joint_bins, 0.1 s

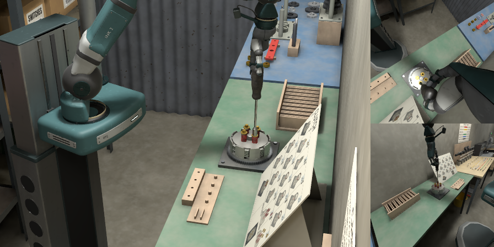R joints -41 26 79 77 -80, 461 305 297, 28 -54 -79, -42 67 -61, 31, tips 10 25 123, 25 67 125, 10 74 125. Torso joints 663. Base. Camera 1182 -1097 1041, -50 71 -50, 83 56 -2

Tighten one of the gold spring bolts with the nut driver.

128 127 129 126 129 43 120 117 132 129 133 130 130 137 131 128 128 128 128
